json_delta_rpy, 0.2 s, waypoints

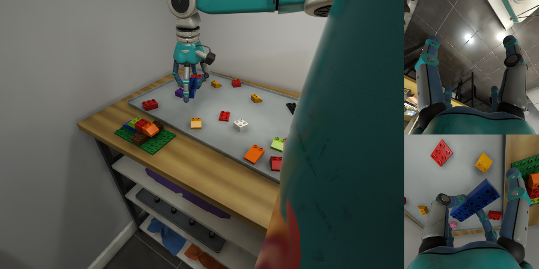R 437 -514 114, 2 -6 -100, 91 42 0, 25, tips 0 -19 122, 77 0 121, 0 19 123, -81 0 120. L 99 518 185, 0 0 -100, 0 -100 0, 126, tips 0 73 123, 73 0 123, 0 -73 123, -73 0 123. Base. Head -58 40. Camera 120 -72 375, 41 -65 -64, -85 -53 0

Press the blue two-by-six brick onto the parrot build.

{"right": {"position": {"x": 20.3, "y": 65.1, "z": -2.5}, "rotation": {"roll": 0.5, "pitch": -0.3, "yaw": -11.8}, "grip": 0.08, "thumb": {"thumb_x": 0.0, "thumb_y": 22.1, "thumb_z": -13.4}, "index": {"index_x": 0.5, "index_y": 0.0, "index_z": -0.3}, "middle": {"middle_x": 0.0, "middle_y": -32.8, "middle_z": -22.7}, "ring": {"ring_x": -4.6, "ring_y": 0.0, "ring_z": -3.1}}, "left": {"position": {"x": 0.2, "y": 0.0, "z": -0.1}}, "base": {"forward": -0.1, "left": 0.0, "turn_left": 0.0}}
